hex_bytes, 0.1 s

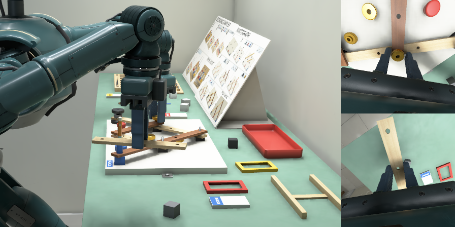R -49 303 990, -1 100 -1, 16 1 99, 24. L -28 399 1529, 0 100 0, -55 0 83, 32. Base. Camera 442, 1 25 97, 100 -2 0

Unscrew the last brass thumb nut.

800800800800800800D4B8008008007FF802AD7B54800800800
